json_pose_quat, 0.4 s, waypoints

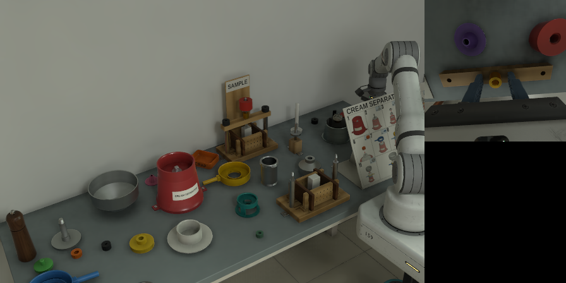R -363 -520 33, 0 0 -100, -4 -100 0, 45. Base. Camera 1116 695 1065, -43 -74 -52, -84 53 -6
{"arm": {"position": [-0.363, -0.520, 0.033], "rotation": [0.001, 1.000, -0.018, -0.001], "gripper": 0.045}, "base": [0.000, 0.000, 0.000]}

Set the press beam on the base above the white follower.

{"arm": {"position": [-0.363, -0.520, 0.034], "rotation": [0.000, 1.000, -0.018, -0.003], "gripper": 0.000}}
